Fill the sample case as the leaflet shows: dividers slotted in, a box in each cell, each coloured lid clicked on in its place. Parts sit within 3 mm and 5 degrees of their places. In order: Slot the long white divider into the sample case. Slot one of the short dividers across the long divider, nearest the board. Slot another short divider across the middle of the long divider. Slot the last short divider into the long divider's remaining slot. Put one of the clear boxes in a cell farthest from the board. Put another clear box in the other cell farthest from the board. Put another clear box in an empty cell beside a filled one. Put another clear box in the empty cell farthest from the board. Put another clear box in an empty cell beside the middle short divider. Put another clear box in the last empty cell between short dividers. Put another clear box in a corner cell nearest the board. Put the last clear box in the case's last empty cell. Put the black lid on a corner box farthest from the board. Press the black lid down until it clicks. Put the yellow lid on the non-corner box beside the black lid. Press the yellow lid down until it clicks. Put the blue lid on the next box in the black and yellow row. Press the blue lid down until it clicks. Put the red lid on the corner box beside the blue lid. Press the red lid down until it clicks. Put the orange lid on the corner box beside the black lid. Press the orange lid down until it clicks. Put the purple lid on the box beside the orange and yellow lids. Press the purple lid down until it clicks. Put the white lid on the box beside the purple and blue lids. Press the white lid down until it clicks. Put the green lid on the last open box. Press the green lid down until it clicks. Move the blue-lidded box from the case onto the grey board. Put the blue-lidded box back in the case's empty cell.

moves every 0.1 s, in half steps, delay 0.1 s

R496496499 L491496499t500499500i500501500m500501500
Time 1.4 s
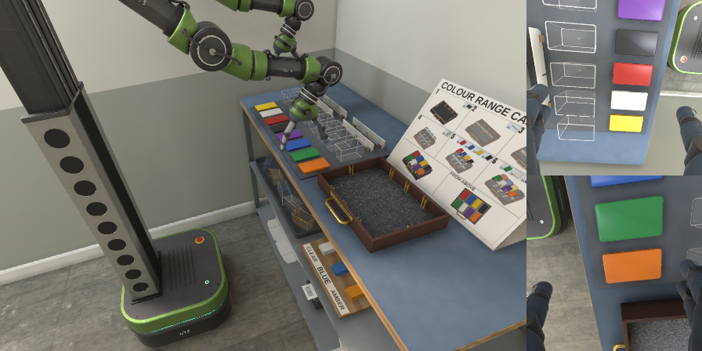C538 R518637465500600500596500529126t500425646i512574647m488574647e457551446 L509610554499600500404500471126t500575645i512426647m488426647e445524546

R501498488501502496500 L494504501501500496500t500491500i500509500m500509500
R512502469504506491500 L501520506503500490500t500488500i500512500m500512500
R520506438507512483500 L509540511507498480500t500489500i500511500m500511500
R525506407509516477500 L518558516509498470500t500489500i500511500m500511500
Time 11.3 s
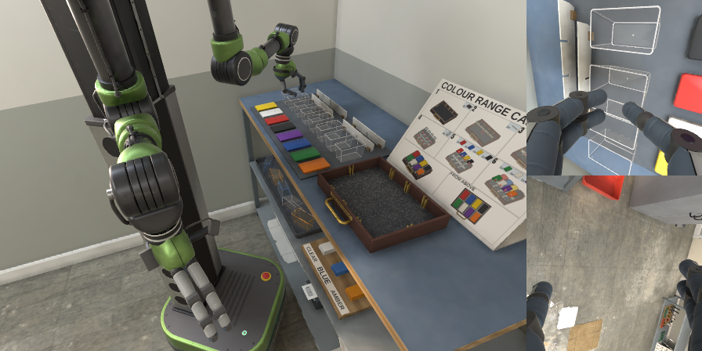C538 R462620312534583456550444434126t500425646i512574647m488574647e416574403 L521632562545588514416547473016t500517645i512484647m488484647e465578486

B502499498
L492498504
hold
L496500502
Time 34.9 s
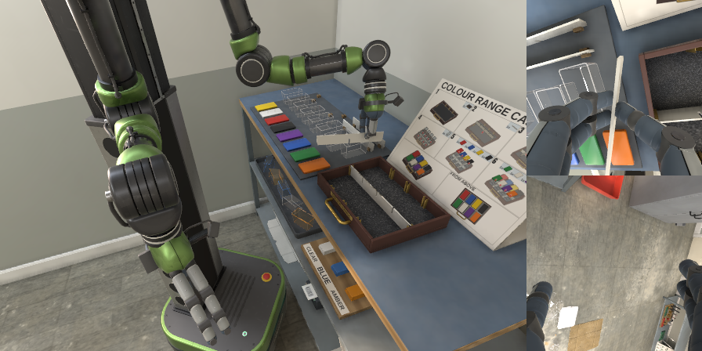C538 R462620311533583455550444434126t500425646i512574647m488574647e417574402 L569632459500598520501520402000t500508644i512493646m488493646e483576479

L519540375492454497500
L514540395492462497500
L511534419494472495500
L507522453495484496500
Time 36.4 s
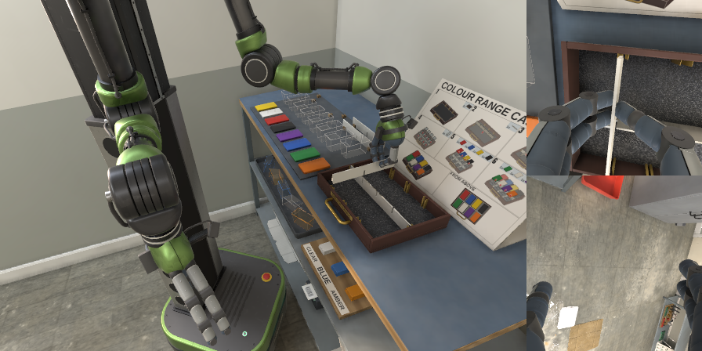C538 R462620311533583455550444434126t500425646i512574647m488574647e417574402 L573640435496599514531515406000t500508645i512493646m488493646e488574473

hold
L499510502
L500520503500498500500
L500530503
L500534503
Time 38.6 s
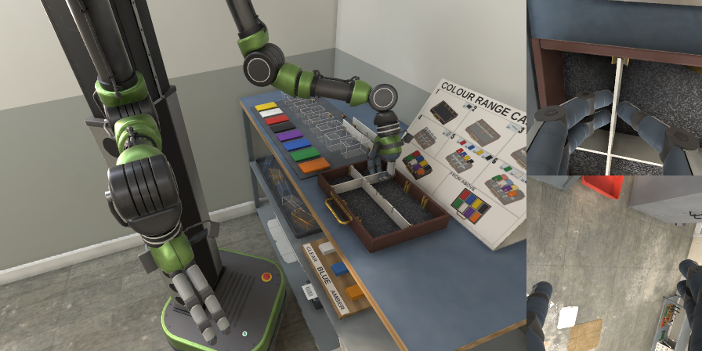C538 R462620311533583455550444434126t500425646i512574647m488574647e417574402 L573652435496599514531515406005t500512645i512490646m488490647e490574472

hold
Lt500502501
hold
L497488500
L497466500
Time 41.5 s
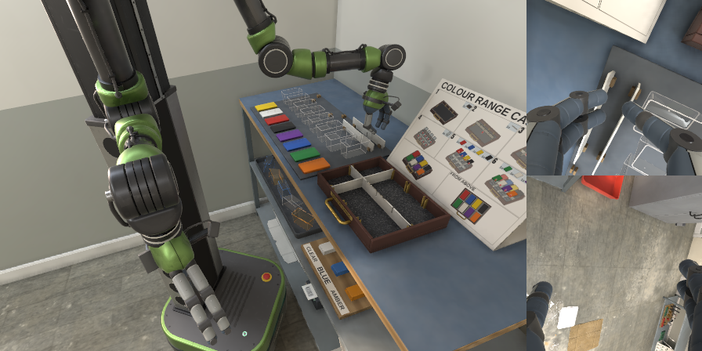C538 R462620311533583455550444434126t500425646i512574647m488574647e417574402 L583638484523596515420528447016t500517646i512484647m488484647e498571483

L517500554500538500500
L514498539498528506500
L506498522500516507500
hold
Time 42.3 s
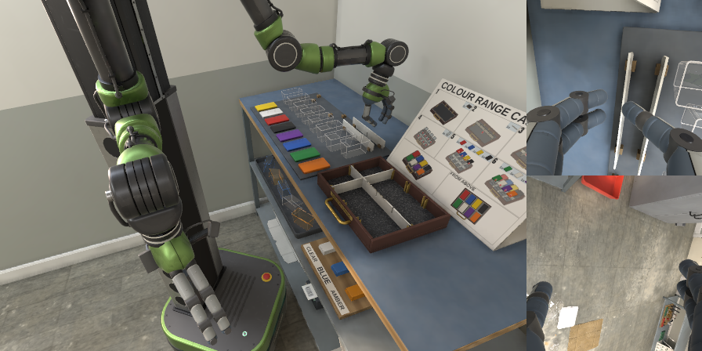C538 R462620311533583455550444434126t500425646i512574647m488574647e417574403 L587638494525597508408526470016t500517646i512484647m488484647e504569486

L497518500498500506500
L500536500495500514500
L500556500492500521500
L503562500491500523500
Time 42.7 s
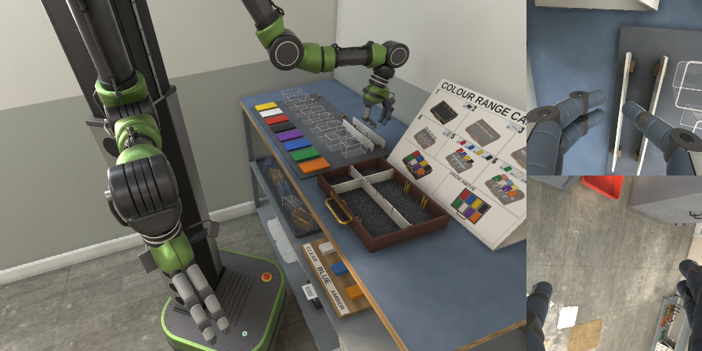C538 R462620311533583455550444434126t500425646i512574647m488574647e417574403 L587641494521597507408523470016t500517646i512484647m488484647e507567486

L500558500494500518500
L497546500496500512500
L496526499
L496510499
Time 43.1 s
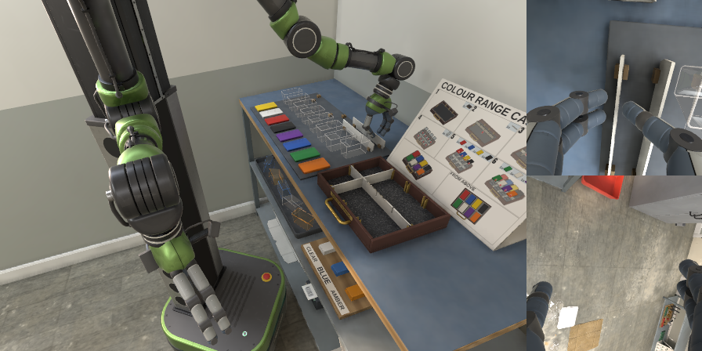C538 R462620312533583455550444434126t500425646i512574647m488574647e417574402 L588651494510599504406511469016t500517646i512484647m488484647e519560488

hold
hold
hold
hold
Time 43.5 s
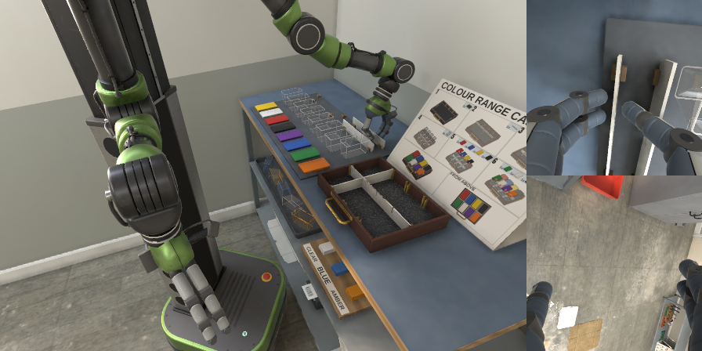C538 R462620312533583455550444434126t500425646i512574647m488574647e417574403 L587652494509600503406510469016t500517646i512484647m488484647e521558489

hold
hold
L498498499
L497498498
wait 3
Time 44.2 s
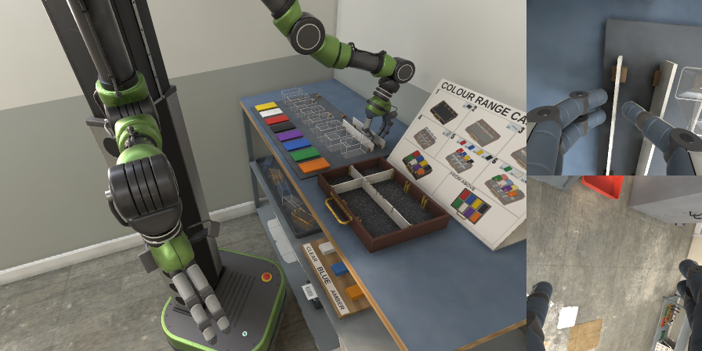C538 R462620312533583455550444434126t500425646i512574647m488574647e417574403 L587652494509600503405510469016t500517646i512484647m488484647e521558489

Lt500495500i500504500m500504500
Lt500494500i500505500m500505500
Lt500494500m500505500
Lt500494500i500505500m500505500
Lt500494500i500505500m500505500
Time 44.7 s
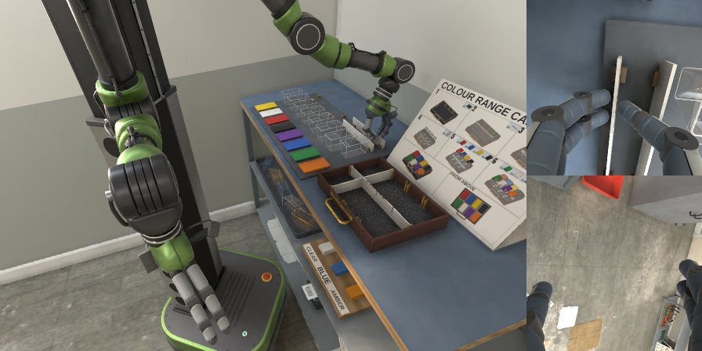C538 R462620312533583455550444434126t500425646i512574647m488574647e417574403 L587653494509600503405510469007t500512646i512488647m488488647e521558488

Lt500495500i500505500m500505500
L498496499t500499500i500503500m500503500
L498482499501500498500t500493497i500505498m500505498
L498466499502500494500t500487493i500509495m500509495
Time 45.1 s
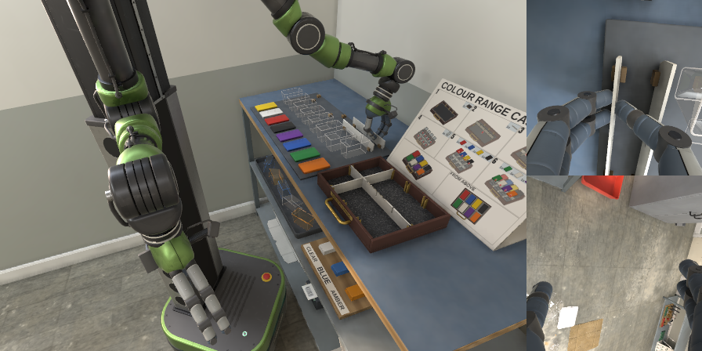C538 R462620311533583455550444434126t500425646i512574647m488574647e417574403 L587652494509600503405510469000t500509647i512491647m488491648e521558488

L497450500505500484500t500482490i500512494m500512494
L493442500509500474500t500484491m500512494
L491434499512500467500t500484492i500513495
L491430499511500464500m500513494
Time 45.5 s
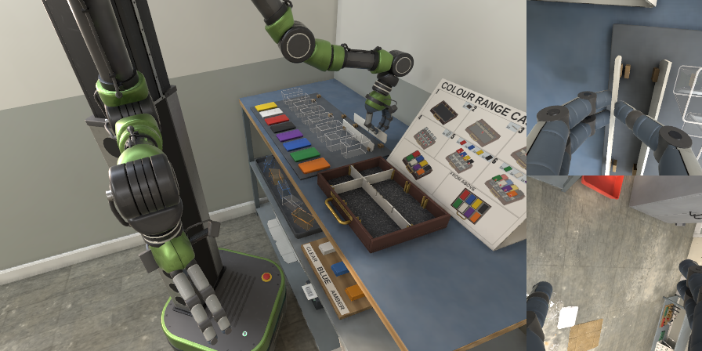C538 R462620312533583455550444434126t500425646i512574647m488574647e417574403 L588646494517598505406518469000t500506645i512492646m488492647e512565487

L493436500509500470500
L496448499506500477500
L498468499
L498484499
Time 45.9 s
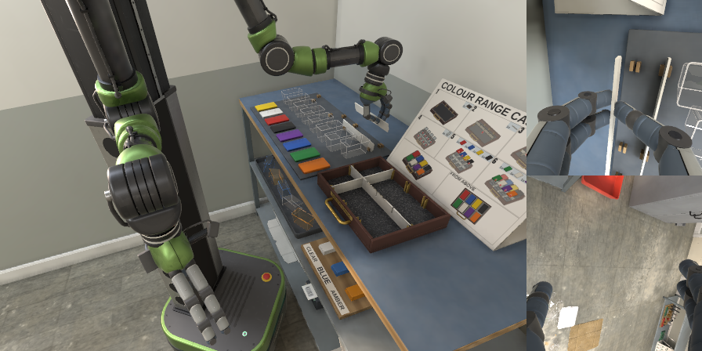C538 R462620311533583455550444434126t500425646i512574647m488574647e417574403 L587635494534593511411536471000t500507645i512492647m488492647e498571485

hold
hold
hold
L493498493502494497500
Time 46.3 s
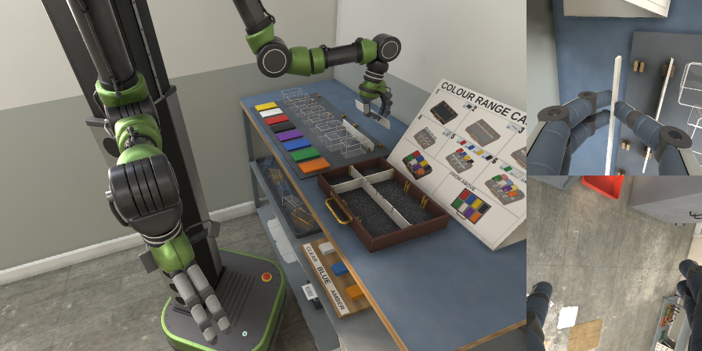C538 R462620311533583455550444434126t500425646i512574647m488574647e417574402 L587633494536593512412538471000t500507645i512492647m488492647e497572485

L490496480502488494500
L479492458504478495500
L471488437501468498500
L466486421499460502500
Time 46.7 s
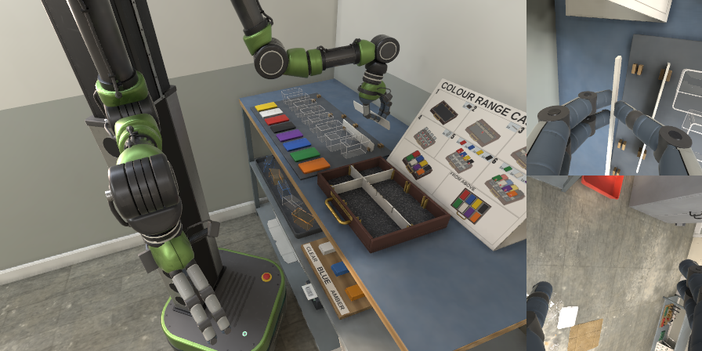C538 R462620312533583455550444434126t500425646i512574647m488574647e417574403 L586633492537592514414540468000t500507645i512492647m488492647e494573484

L465486415496456505500
L469488416495454506500
L473490418493454510500
L480492422490456510500
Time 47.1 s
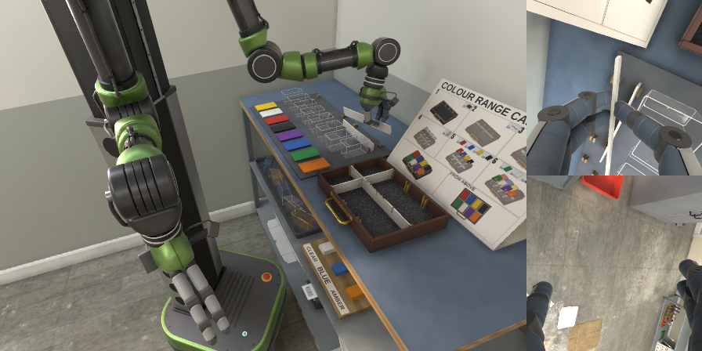C538 R462620311533583455550444434126t500425646i512574647m488574647e417574402 L581631477531592523425538446000t500507645i512492647m488492647e491574480

L488492425489456512500
L494496426490456510500
L498498427490456507500
L500500428491454506500
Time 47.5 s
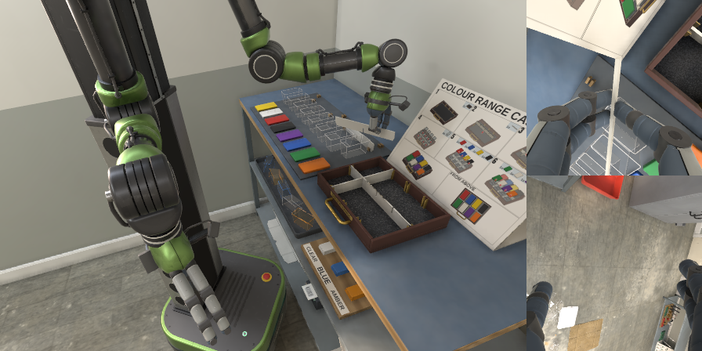C538 R462620311533583455550444434126t500425646i512574647m488574647e417574402 L578630464519595524440531427000t500507645i512492647m488492647e493573477

L503500428491454506500
L505498427492454504500
L507500429492454504500t500485493i500513494
L505502427492454501500
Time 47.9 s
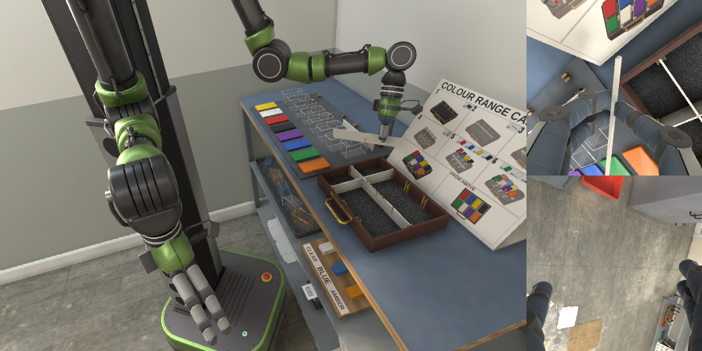C538 R462620311533583455550444434126t500425646i512574647m488574647e417574403 L579630452509597524461525412000t500507645i512492647m488492647e497572474

L504506429492454501500
L500510428492454501500
L500516428492454501500
L497522426490454500500
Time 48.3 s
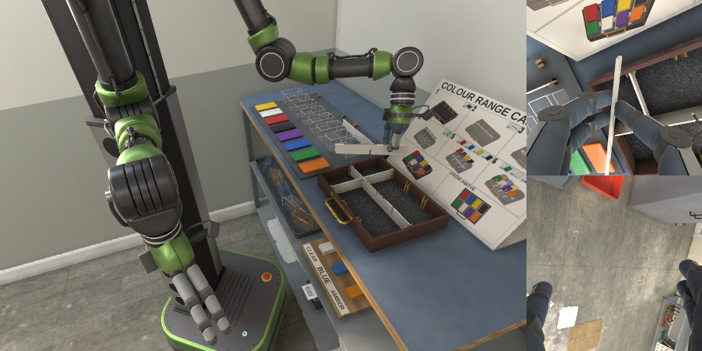C538 R462620311533583455550444434126t500425646i512574647m488574647e417574403 L580631440501598521486521403000t500507645i512492647m488492647e499570471

L492528425491454499500
L489532426491456499500
L490532429491458499500
L491528441492464497500
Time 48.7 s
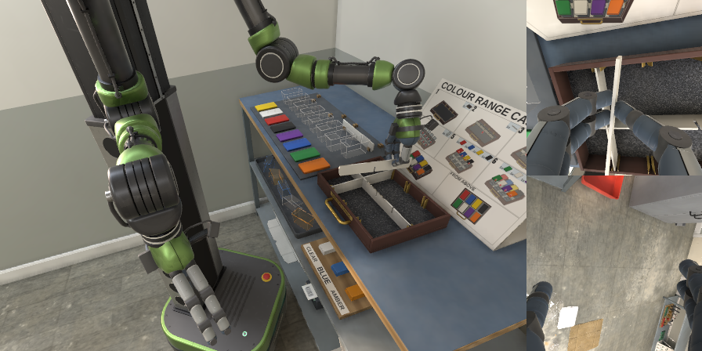C538 R462620311533583455550444434126t500425646i512574647m488574647e417574403 L579636427496599516512517402000t500507645i512492647m488492647e500570467

L493522455494472498500
L494512474
L497506488498492499500
hold
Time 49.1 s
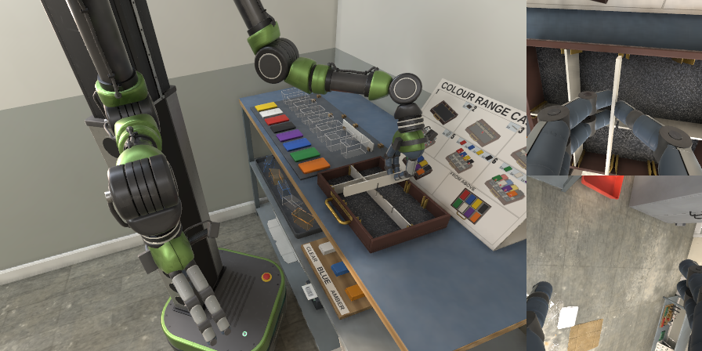C538 R462620311533583455550444434126t500425646i512574647m488574647e417574403 L578640418494599512529514405000t500507645i512492647m488492647e499569465

hold
hold
L500508503498500499500
L501518506498498499500
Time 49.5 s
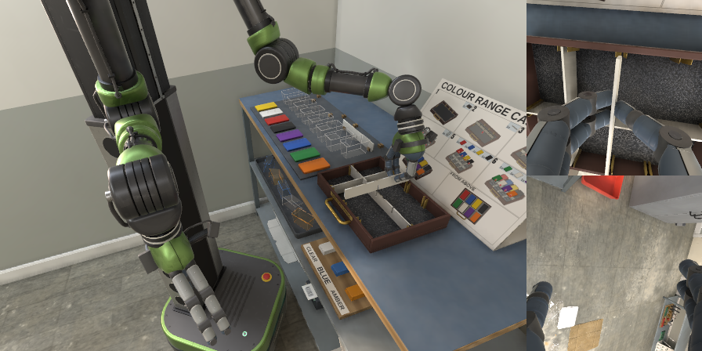C538 R462620311533583455550444434126t500425646i512574647m488574647e417574403 L578641418494599512531513406000t500507645i512492647m488492647e499569465

L501530506
L499534504
L499536502
L497536500
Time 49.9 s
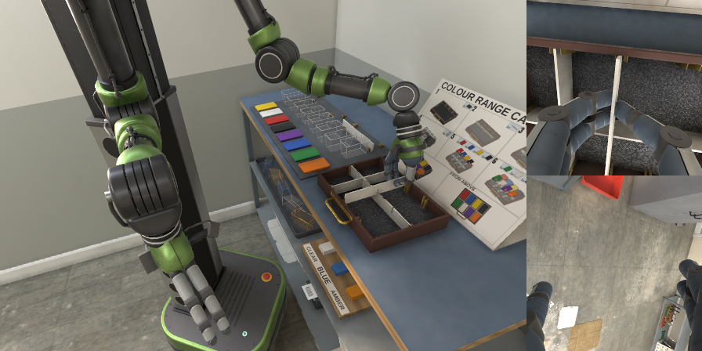C538 R462620311533583455550444434126t500425646i512574647m488574647e417574403 L579646418494599511531513406000t500507645i512492646m488492647e500569465

L497534500
L496530499
L496520499
hold
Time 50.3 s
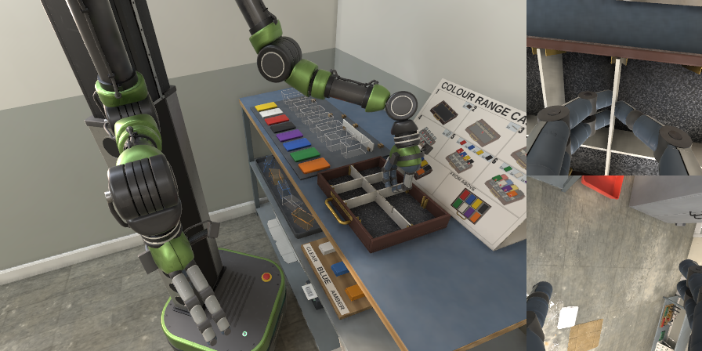C538 R462620311533583455550444434126t500425646i512574647m488574647e417574403 L578651418494599511531513406000t500507645i512492646m488492646e501568464

hold
hold
hold
hold
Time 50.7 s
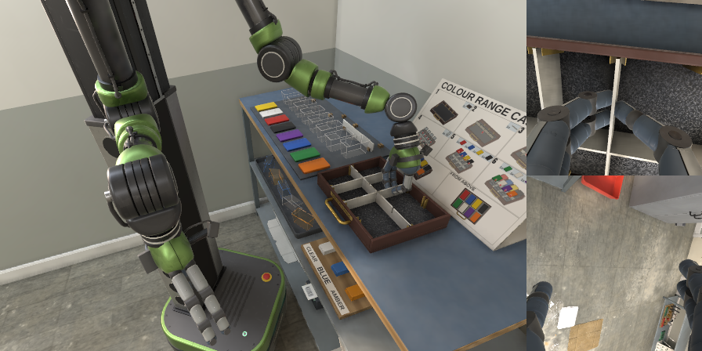C538 R462620311533583455550444434126t500425646i512574647m488574647e417574403 L578652418495599511531512406000t500507645i512492646m488492646e501568464

Lt500492497i500507497m500507497
Lt500501500i500501500m500501500
Lt500502500i500499500m500499500
Lt500503500i500497500m500497500
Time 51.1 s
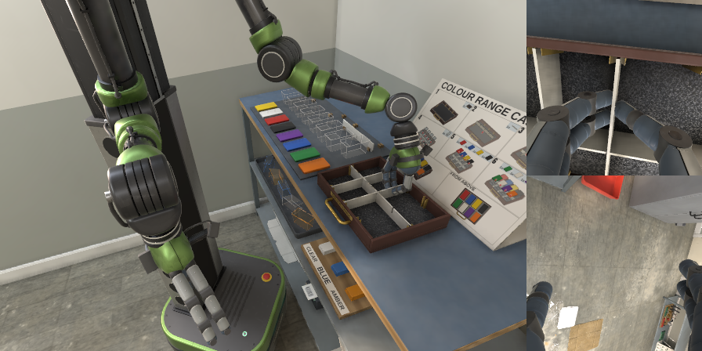C538 R462620311533583455550444434126t500425646i512574647m488574647e417574403 L578652418495599511531512406000t500508646i512492647m488491647e502568464

Lt500503500i500496500m500496500
Lt500508500i500492500m500492500
L499498502i500494500m500494500
Li500496500m500496500
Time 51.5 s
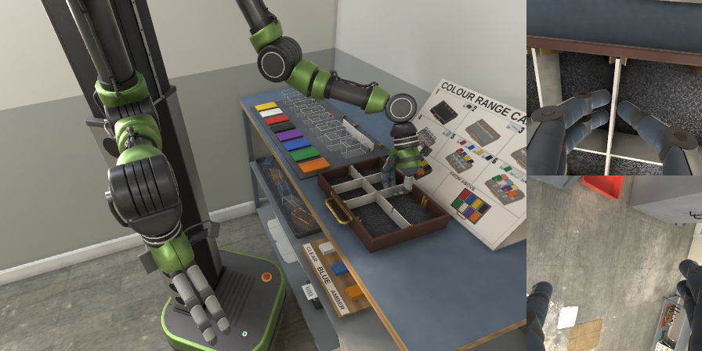C538 R462620311533583455550444434126t500425646i512574647m488574647e417574402 L578652418494599511531513406010t500513646i512486647m488486647e501568464

hold
hold
L499486502
L499466502
L499442504500502500500
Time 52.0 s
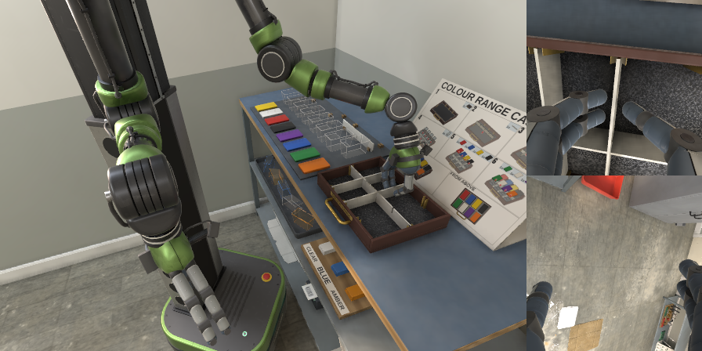C538 R462620311533583455550444434126t500425646i512574647m488574647e417574403 L578651418494599511531512406016t500517646i512484647m488484647e501568464

L497420510500506500500
L496422526502516501500
L496448546504530501500
L498476565506540502500
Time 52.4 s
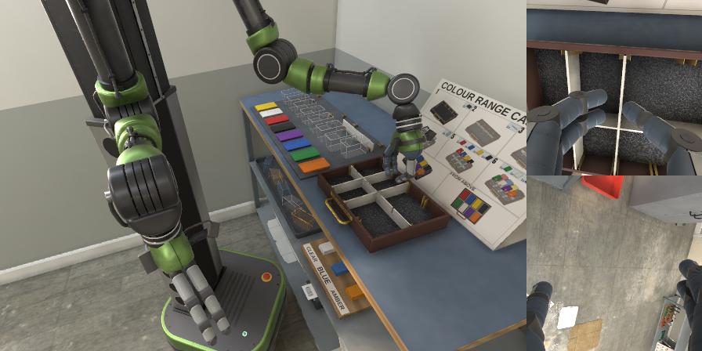C538 R462620311533583455550444434126t500425646i512574647m488574647e417574403 L578639420495599512526513404017t500517646i512484647m488484647e498570466

L497494572507544500500
L499498573507546500500
L496500574506546499500
L496498574506546499500
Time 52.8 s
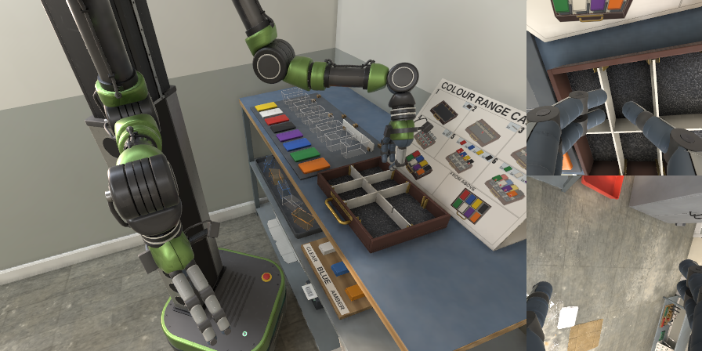C538 R462620311533583455550444434126t500425646i512574647m488574647e417574403 L578638432499599517501517401017t500517646i512484647m488484647e497571469

L495498575506546499500
L495498575507548500500
L497500576507548500500
L498500575507546497500
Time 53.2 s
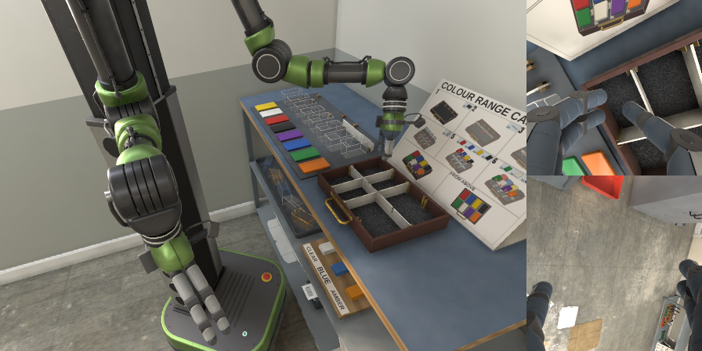C538 R462620311533583455550444434126t500425646i512574647m488574647e417574403 L577638445505598519474520405017t500517646i512484647m488484647e496572473

L498500575507546497500
L495500575507546497500
L495498575507546497500
L495498575505546496500
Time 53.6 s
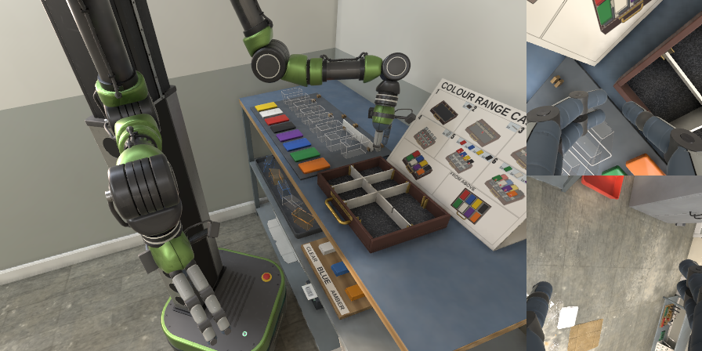C538 R462620311533583455550444434126t500425646i512574647m488574647e417574403 L577638457512597520450523417017t500517646i512484647m488484647e495572476

L496498574505546496500
L495500575506546495500
L496500574507546493500
L496500574507546493500
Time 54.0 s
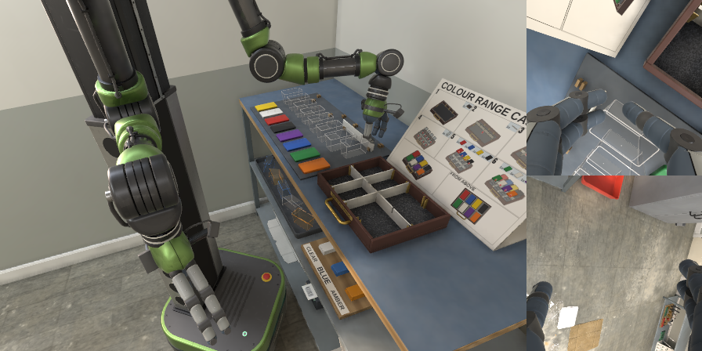C538 R462620311533583455550444434126t500425646i512574647m488574647e417574403 L577638470520596519430527434017t500517646i512484647m488484647e493573479

L496498574506546492500
L495498573506546492500
L495500573505544494500
L497500562502538497500
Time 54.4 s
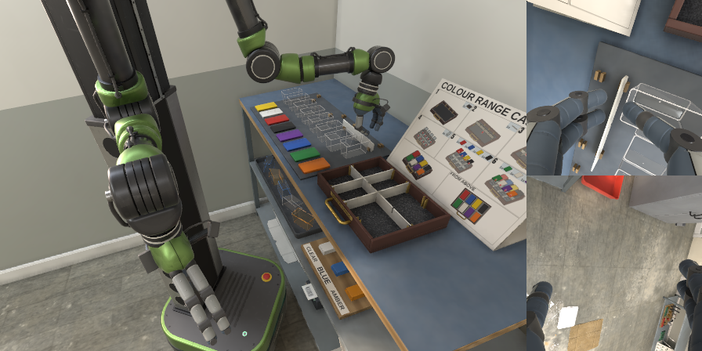C538 R462620311533583455550444434126t500425646i512574647m488574647e417574402 L577638482529594515417533456017t500517646i512484647m488484647e489574482

L496500546500528500500
L496498529500518503500
hold
hold
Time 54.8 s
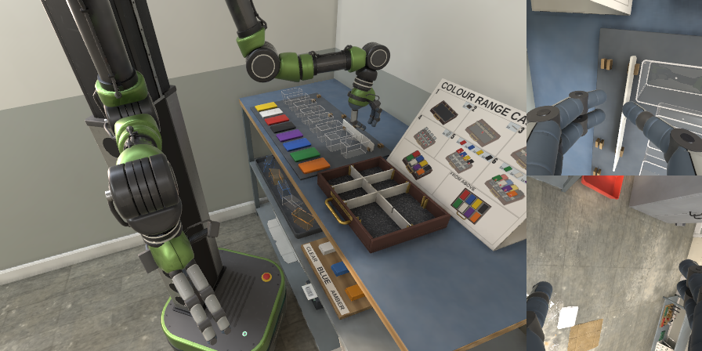C538 R462620312533583455550444434126t500425646i512574647m488574647e417574402 L576638490531594510411533470017t500517646i512484647m488484647e489575483

hold
hold
L495506484
L491514469500498500500
L488522459498496503500
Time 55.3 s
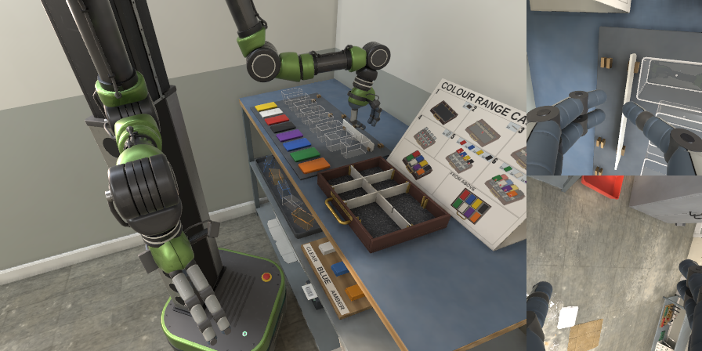C538 R462620311533583455550444434126t500425646i512574647m488574647e417574402 L576638490531595511410533470017t500517646i512484647m488484647e489575483

L486528458497496508500
L491534471496498512500
L495536484494500515500
L499530494494500515500
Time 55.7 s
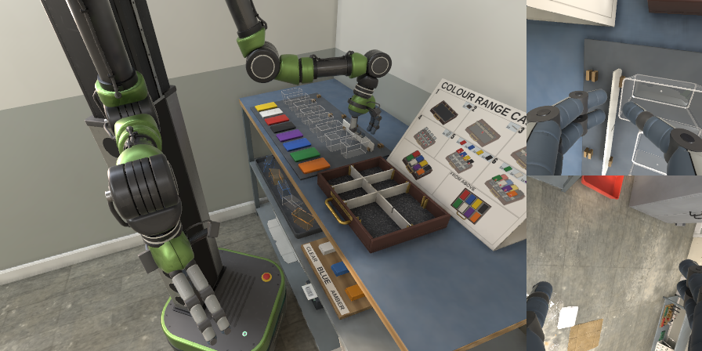C538 R462620311533583455550444434126t500425646i512574647m488574647e417574402 L574643483527596510410529468017t500517646i512484647m488484647e489574482

L500520500495500514500
hold
hold
L497500500499500502500
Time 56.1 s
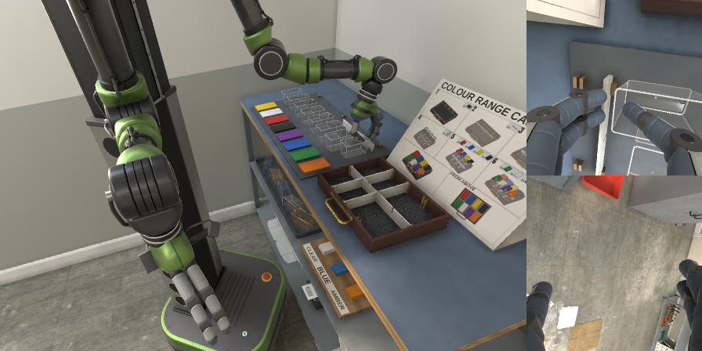C538 R462620311533583455550444434126t500425646i512574647m488574647e417574402 L575647482519598507408521468017t500517646i512484647m488484647e495573482

hold
hold
L498498499
Lt500494500i500505500m500505500
hold
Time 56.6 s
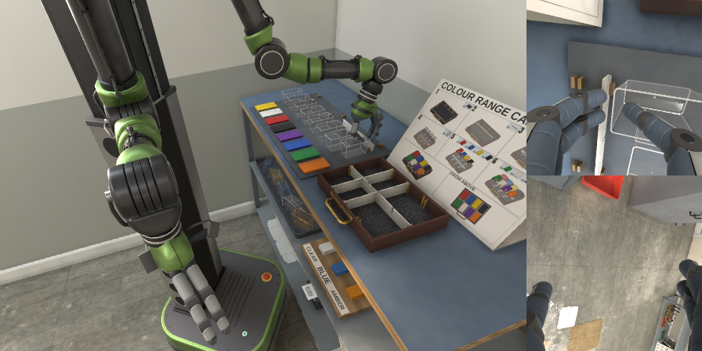C538 R462620311533583455550444434126t500425646i512574647m488574647e417574403 L574647482519598507408520467017t500517646i512484647m488484647e496572483

Li500505500m500505500
Lt500494500i500506500m500505500
Lt500494500i500505500m500505500
Lt500494500i500506500m500505500
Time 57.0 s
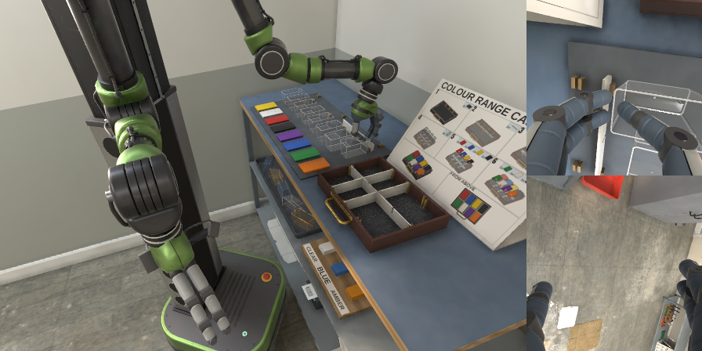C538 R462620311533583455550444434126t500425646i512574647m488574647e417574402 L574647482519598507408520467005t500511646i512489647m488489647e496572483

Lt500498500i500505500m500505500
L497496500t500497498i500503498m500503498
L495496496t500493496i500505497m500505497
L487498488501500496500t500490494i500506496m500506496
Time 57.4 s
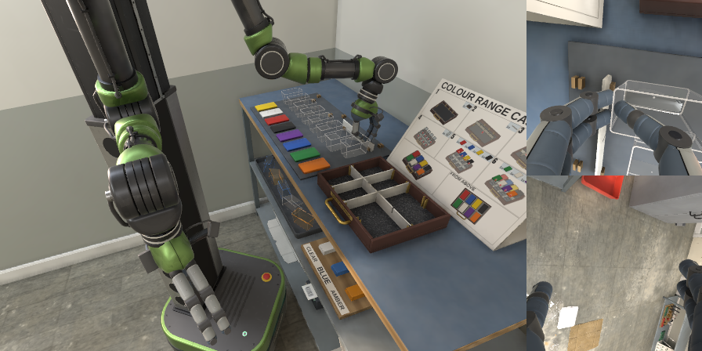C538 R462620311533583455550444434126t500425646i512574647m488574647e417574402 L574647482519598507408520467000t500508646i512493647m488492647e495572483

L480498480t500491495
L472498475t500492496i500507497
L473500476
L480502480499500502500t500492497
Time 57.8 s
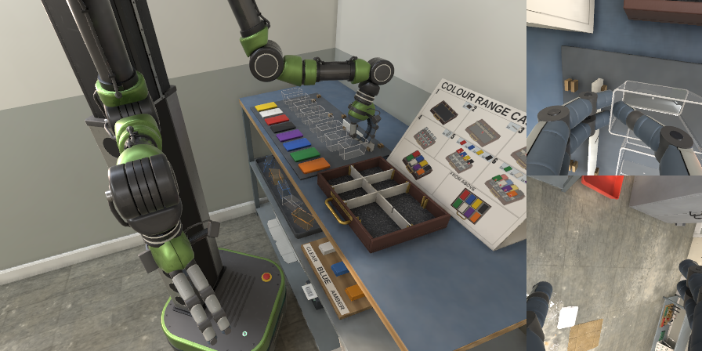C538 R462620311533583455550444434126t500425646i512574647m488574647e417574402 L571647479520598507408522467000t500507645i512493646m488492646e492574482

L487502488499500504500
hold
L497500498
hold
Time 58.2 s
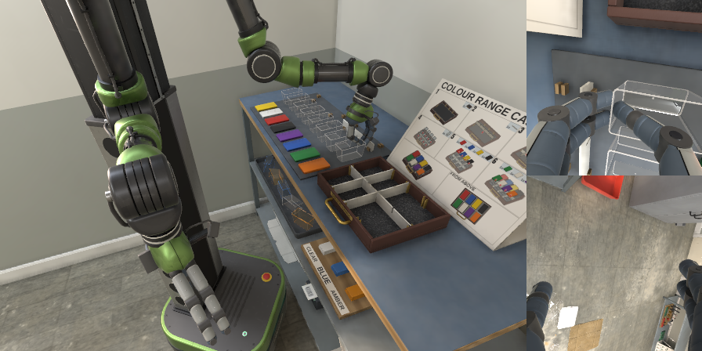C538 R462620311533583455550444434126t500425646i512574647m488574647e417574402 L569647477519598507408520467000t500507645i512493646m488492646e490574481

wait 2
Lt500496499i500503499m500503499
Lt500501500i500501500m500501500
Lt500501500i500498500m500498500
Lt500503500i500497500m500497500
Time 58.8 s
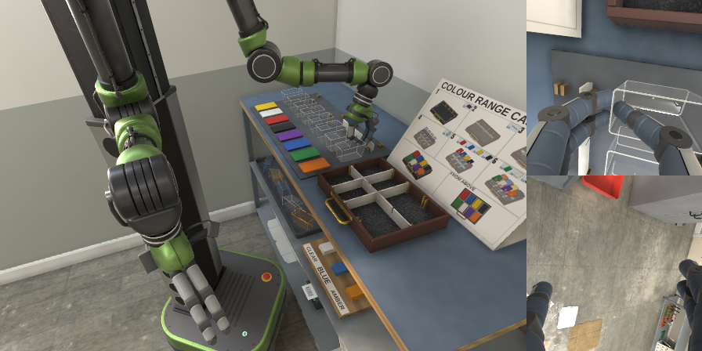C538 R462620311533583455550444434126t500425646i512574647m488574647e417574402 L569647477518598507408520467000t500507645i512492647m488492646e490574481

Lt500503500i500496500m500496500
Lt500508500i500493500m500493500
Lm500495500
Li500496500
